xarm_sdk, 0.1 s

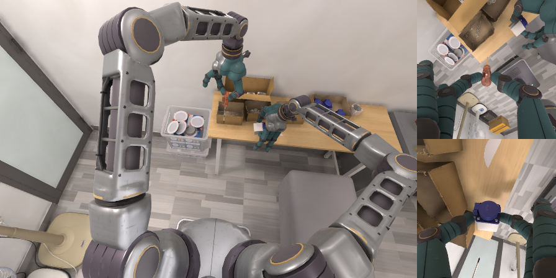R 794 -214 92, 22 33 -92, -95 -15 -28, 58, tips 0 -44 223, 37 135 228, 0 42 226, -37 125 231. L 791 5 364, -1 0 -100, -66 -76 0, 19, tips 0 25 231, 37 -143 224, 0 -22 234, -37 -124 232. Camera 45 5 1166, 51 6 -86, 12 -99 0
right.set_servo_cartesian([794.4, -214.2, 92.1, -162.9, 16.0, -76.1])
right.set_gripper_position(243)
right.move_thumb(0.0, -43.9, 223.0)
right.move_index(36.8, 135.4, 228.4)
right.move_middle(0.0, 42.1, 225.7)
right.move_ring(-36.8, 125.5, 231.2)
left.set_servo_cartesian([791.3, 4.7, 364.4, 179.9, 0.5, -41.0])
left.set_gripper_position(80)
left.move_thumb(0.0, 25.4, 230.9)
left.move_index(36.8, -142.5, 224.0)
left.move_middle(0.0, -21.9, 233.7)
left.move_ring(-36.8, -124.0, 232.1)

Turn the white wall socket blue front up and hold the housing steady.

right.set_servo_cartesian([789.2, -211.4, 98.5, -162.4, 4.3, -71.0])
right.set_gripper_position(180)
right.move_thumb(0.0, -29.4, 218.5)
right.move_index(36.9, 141.8, 223.7)
right.move_middle(0.0, 17.8, 216.6)
right.move_ring(-36.9, 124.4, 231.7)
left.set_servo_cartesian([791.5, 4.3, 363.5, 179.2, 0.4, -58.5])
left.set_gripper_position(17)
left.move_thumb(0.0, 8.0, 224.2)
left.move_index(36.9, -143.3, 223.6)
left.move_middle(0.0, 4.3, 222.2)
